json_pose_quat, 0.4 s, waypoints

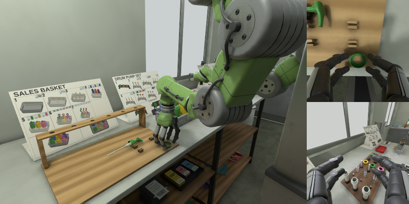R 627 -289 1079, 79 -56 -24, -58 -82 0, 68, tips 18 -42 146, 18 42 146, -18 42 147, -18 -42 147. L 329 155 873, 0 0 -100, 26 -97 0, 41, tips 19 29 146, 18 -28 146, -18 -28 146, -18 28 146. Base. Camera -221 522 1276, 84 -45 -31, -48 -88 0
{"right": {"position": [0.627, -0.289, 1.079], "rotation": [0.187, 0.751, -0.240, 0.586], "gripper": 0.068, "thumb": [0.018, -0.042, 0.146], "index": [0.018, 0.042, 0.146], "middle": [-0.018, 0.042, 0.147], "ring": [-0.018, -0.042, 0.147]}, "left": {"position": [0.329, 0.155, 0.873], "rotation": [0.001, 0.992, 0.130, 0.001], "gripper": 0.041, "thumb": [0.019, 0.029, 0.146], "index": [0.018, -0.028, 0.146], "middle": [-0.018, -0.028, 0.146], "ring": [-0.018, 0.028, 0.146]}, "base": [0.000, 0.000, 0.000]}

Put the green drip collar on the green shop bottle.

{"left": {"position": [0.329, 0.155, 0.862], "rotation": [0.001, 0.992, 0.129, 0.001], "thumb": [0.019, 0.028, 0.147], "index": [0.018, -0.030, 0.147], "middle": [-0.018, -0.030, 0.147], "ring": [-0.018, 0.030, 0.147]}}
